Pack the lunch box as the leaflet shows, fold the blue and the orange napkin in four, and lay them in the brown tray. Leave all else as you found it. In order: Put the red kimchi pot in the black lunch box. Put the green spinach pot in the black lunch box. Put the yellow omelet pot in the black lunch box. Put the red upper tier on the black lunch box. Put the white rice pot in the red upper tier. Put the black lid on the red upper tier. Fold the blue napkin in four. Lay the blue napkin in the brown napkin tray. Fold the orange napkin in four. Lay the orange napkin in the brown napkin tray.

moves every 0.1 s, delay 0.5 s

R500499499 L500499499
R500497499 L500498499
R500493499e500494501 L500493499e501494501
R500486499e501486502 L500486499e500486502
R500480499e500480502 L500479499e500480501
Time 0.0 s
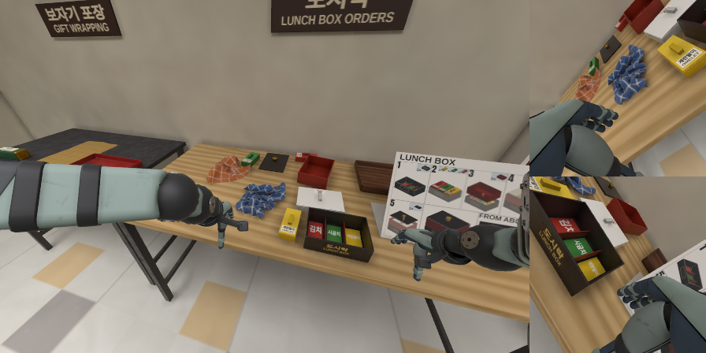C534 R591611319500600500509500600080t513490603i518589604m503590605r489590602e551518265 L475601336500600501492501400081t513510603i518411604m503411605r489410602e423523275

R500475499e499479500 L499475498e500478499
R499473499e498478498 L499474499e500478499
R499476499e500479499 L500476499e500479501
R500479499e501480501 L500478499e501480501
R500480499e500481502 L500480499e501480501
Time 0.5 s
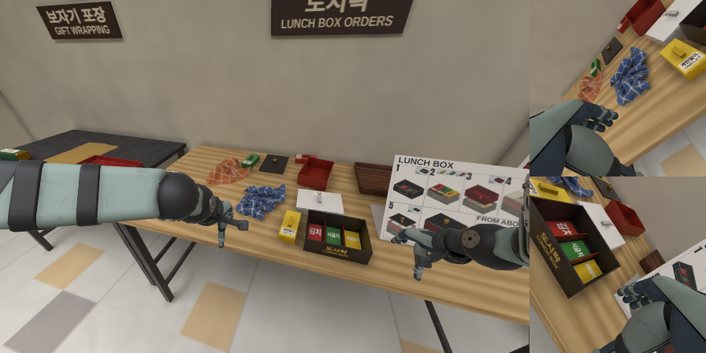C534 R591611319500600500509500600080t513490603i518589604m503590605r489590602e551518265 L475600336500600501492501400081t513510603i518411604m503411605r489410602e423523274

R500479499e500481502 L500480499e501480501
R500479499e500480501 L500479499e500480502
R500478499e501480501 L500478499e500480501
R500478499e500480501 L500478499e500480501
R500480499e501481502 L500480499e501480501
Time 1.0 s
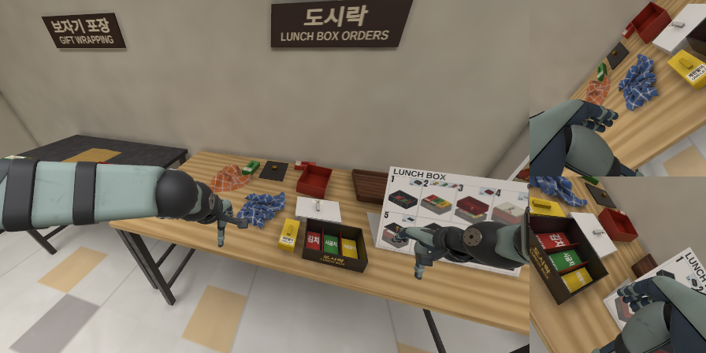C534 R591609319500600500509500600080t513490603i518589604m503590605r489590602e550517264 L475599336500600501492501400081t513510603i518411604m503411605r489410602e423523274

R500480499e501481502 L500480499e500481502
R500482499e501481503 L499481499e500481502
R500485498e502482505 L499485499e501482504
R499492498e502490504 L500493498e501489504
L500498499
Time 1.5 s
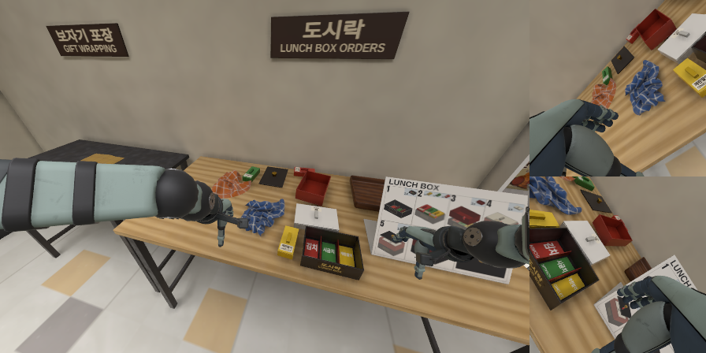C534 R591609319500600500509500600080t513490603i518589604m503590605r489590602e550517264 L475599336500600501492501400081t513510603i518411604m503411605r489410602e423523274

hold
hold
hold
L500499498
R500500499
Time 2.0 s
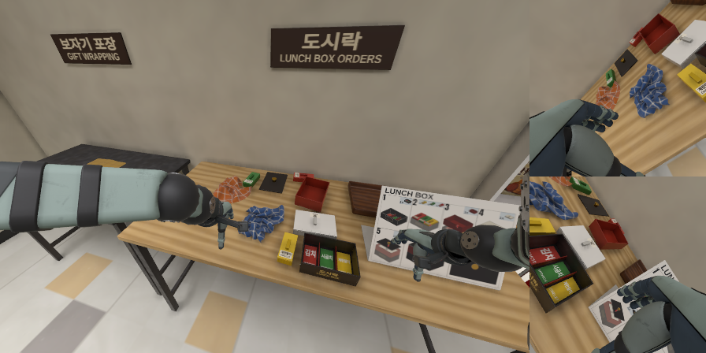C534 R591611319500600500509500600080t513490603i518589604m503590605r489590602e551518265 L475601336500600501492501400081t513510603i518411604m503411605r489410602e423523275

R500502500
R498506501499501501500e507501502
R496511503498502502500e512500501
R495514505497503503500e516501502
R493517506497503504500e519502502
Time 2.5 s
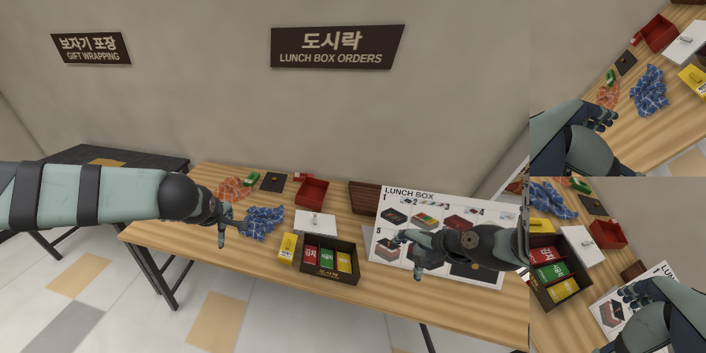C534 R591611319500600500509500600080t513490603i518589604m503590605r489590602e551518265 L475601336500600501492501400081t513510603i518411604m503411605r489410602e423523275

R490519507497504504500e522503502
R488519509497505504500e525504501
R486518509498507504500e528505501
R486518507499509503500e531506500
R489516503499510502500e533508499
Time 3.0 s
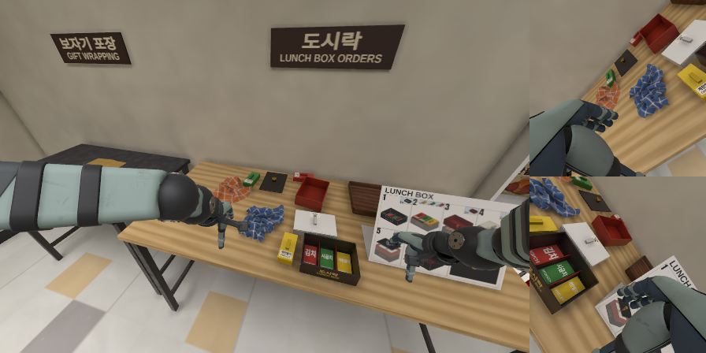C534 R588618322495600496513505599080t513490603i518589604m503590605r489590602e557518265 L475601336500600501492501400081t513510603i518411604m503411605r489410602e423523275

R492514499499511501500e533510498
R495512495500512499500e532512497
R499508492501511497500e532513496
R502503490502510496500e531513495
R504499490503510495500e529514495
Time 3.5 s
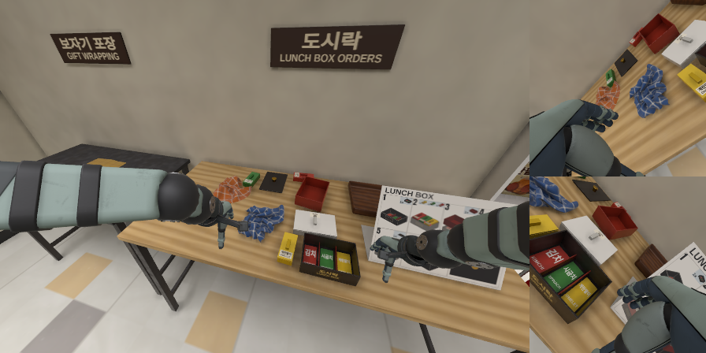C534 R581628326488599493526510596080t513490603i518589604m503590605r489590602e573521264 L475601336500600501492501400081t513510603i518411604m503411605r489410602e423523274

R506495491503509494500e527515494
R508490492504507493500e525515493
R510487493505506493500e522515493
R510485494506505493500e520514494
R511484495506505494500e517513494
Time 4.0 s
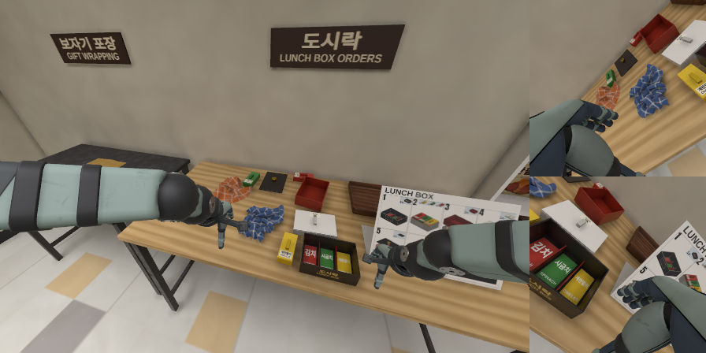C534 R581632323491600498545506589080t513490603i518589604m503590605r489590602e590528261 L475601336500600501492501400081t513510603i518411604m503411605r489410602e423523275

R510485496506504495500e513511495
R509486497505503495500e510510496
R507488497504502496500e508508497
R505491498503502497500e505505499 L499499499
R502495499
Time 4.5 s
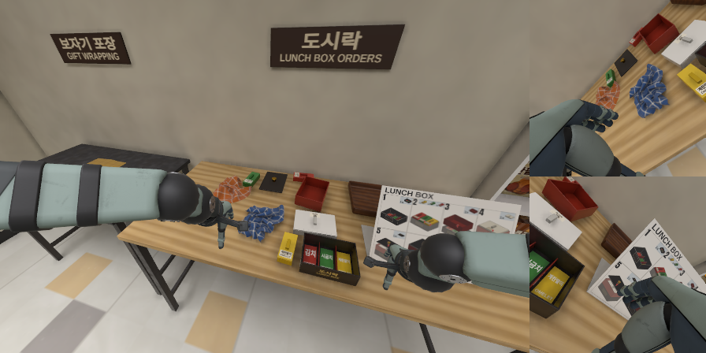C534 R587625320503600508554492584080t513490603i518589604m503590605r489590602e603535256 L475601336500600501492501400081t513510603i518411604m503411605r489410602e423523275

hold
hold
hold
hold
R499499498
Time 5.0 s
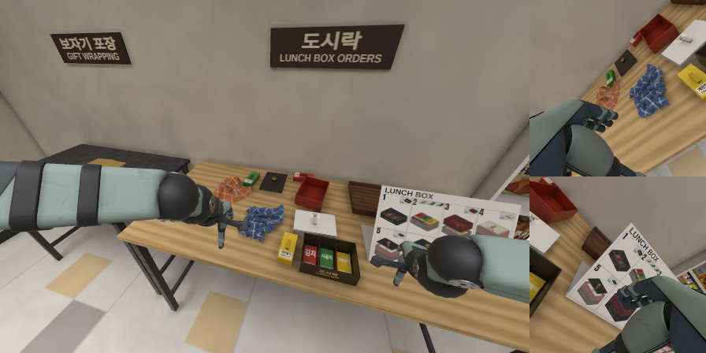C534 R590620320510599514557483580080t513490603i518589604m503590605r489590602e606539254 L475601336500600501492501400081t513510603i518411604m503411605r489410602e423523275

R499498497
hold
hold
hold
B501500501
B505500504
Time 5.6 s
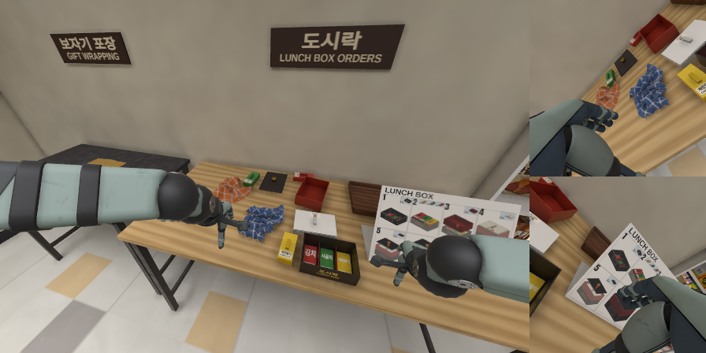C534 R590620319510599514557483580080t513490603i518589604m503590605r489590602e606538254 L475601336500600501492501400081t513510603i518411604m503411605r489410602e423523275

B512501510
R499500501 B521501516
B528502523
B535502528
B541503533
B546503537
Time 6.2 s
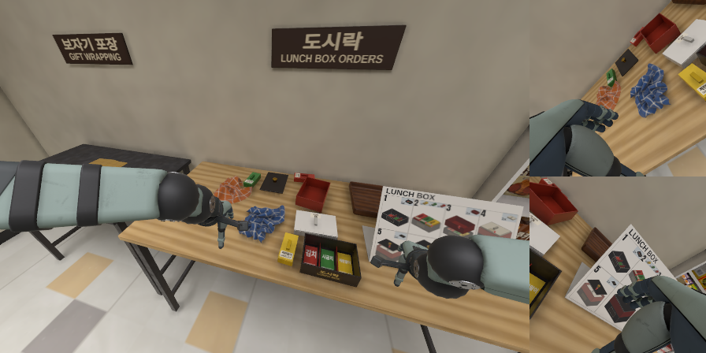C533 R590619320510598514557483580080t513490603i518589604m503590605r489590602e606538255 L475601337500600501492501400081t513510603i518411604m503411605r489410602e423523276

B550504541
B553504543
B556505545
B557505546
B556505546
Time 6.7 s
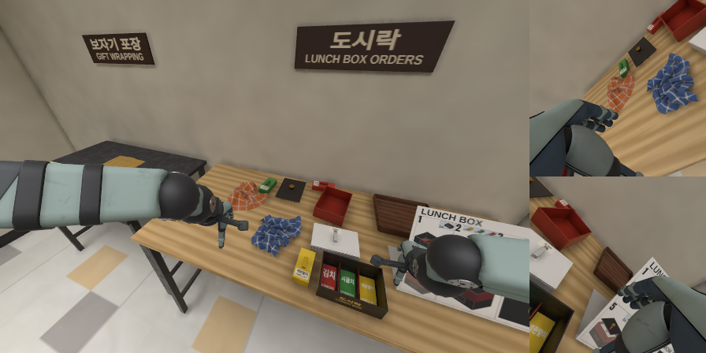C534 R590620320510599514557483580080t513490603i518589604m503590605r489590602e606538255 L475601337500600501492501400081t513510603i518411604m503411605r489410602e423523275

B555505545
B553504543
B549504540
B544503536
B539503532
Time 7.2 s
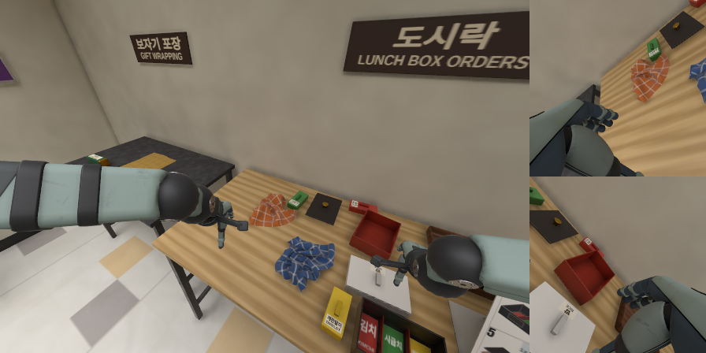C534 R590620319510599514557483580080t513490603i518589604m503590605r489590602e606538254 L475601336500600501492500400081t513510603i518411604m503411605r489410602e423523274

B534502527
B527502521
B519501515
B511500509
hold
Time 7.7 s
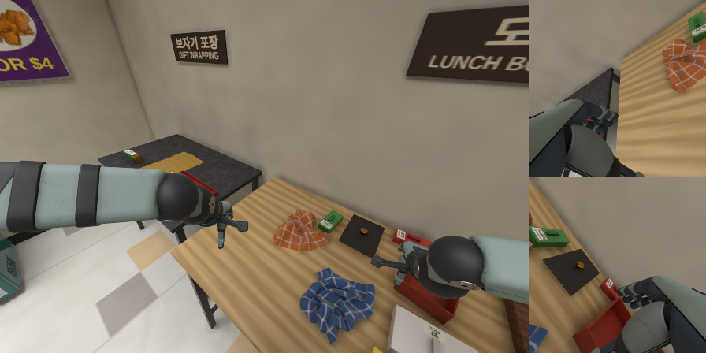C534 R590620319510599514557483580080t513490603i518589604m503590605r489590602e606538253 L475601336500600501492500400081t513510603i518411604m503411605r489410602e423523273

hold
hold
hold
hold
hold
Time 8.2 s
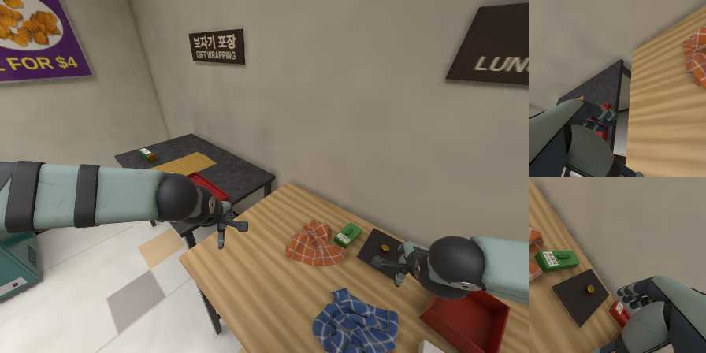C534 R590620318510599514557483580080t513490603i518589604m503590605r489590602e607538252 L475601335500600500492500400081t513510603i518411604m503411605r489410602e423523273

hold
hold
R508502502t500501500i500499500m500499500r500499500
R519507507t500504501i500496501m500496500r500496500
R531511513t500507501i500493501m500493500r500493500
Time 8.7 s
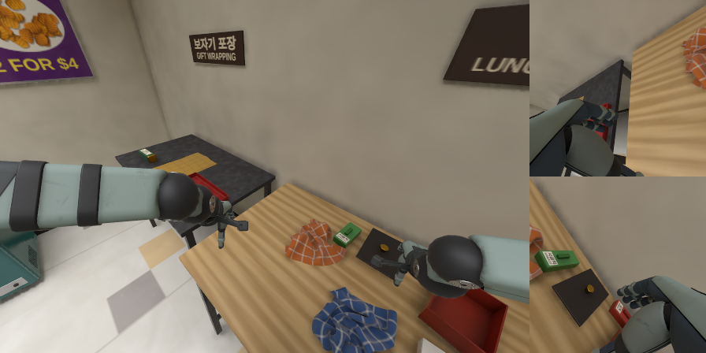C534 R590620319510599514557483580080t513490603i518589604m503590605r489590602e606538254 L475601336500600500492500400081t513510603i518411604m503411605r489410602e423523274

R540514516t500509501i500491501m500490500r500490500
R544516517t500511500i500490500m500489500r500490500
R544516517t500511500i500490500m500489500r500489500
R544515518t500511500i500489500m500489500r500489500
R543515518501499499500t500511500i500489500m500489500r500489500
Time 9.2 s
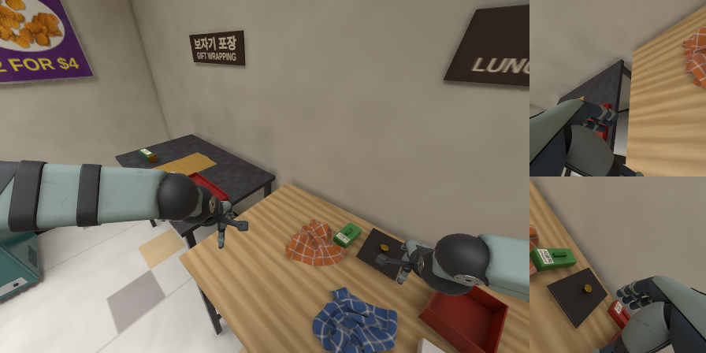C534 R598623323510599514557483580079t513493604i518585605m503586605r490586602e612544251 L475601336500600501492501400081t513510603i518411604m503411605r489410602e423523275

R544516518t500512500i500489500m500489500r500489500
R544516518t500505500i500499500m500499500r500495500
R543515518t501517497i500492499m500496499r500495500e500514514
R542515519t500499500i500497500m500498500r500498500e497513519
R543515519t499500500m500496500r500498500
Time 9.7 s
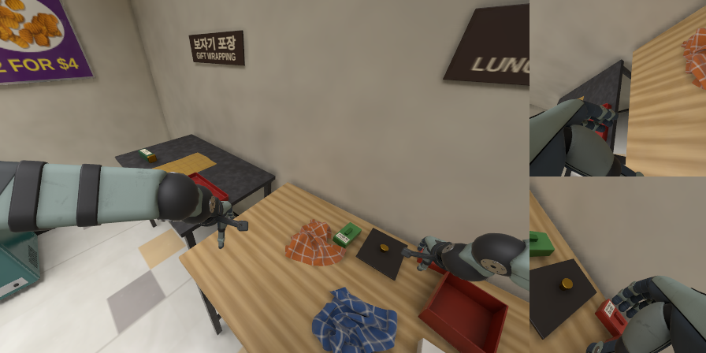C534 R622632332510599514557483581046t513510605i518568606m503569605r490569602e620557246 L475601336500600501492501400081t513510603i518411604m503411605r489410602e423523275

R542515519501499500500t500508499i500494499m500496500
R540515518t500499500i500501500m500499500
R537515517
R529513514i500503500
R519510510i500501500
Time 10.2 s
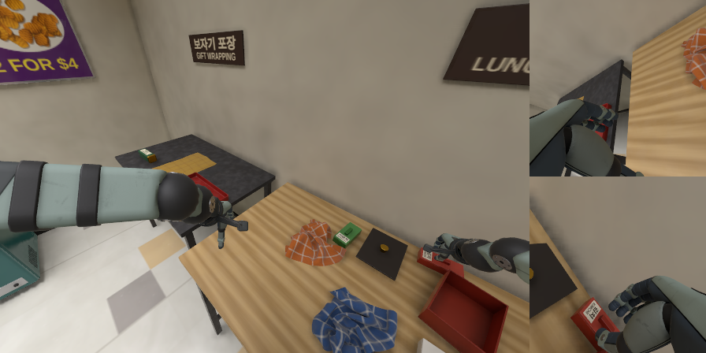C534 R647641342510599514557483581029t513519604i518560605m503562605r490561602e619564254 L475601336500600501492501400081t513510603i518411604m503411605r489410602e423523275

R508505505
hold
hold
hold
hold
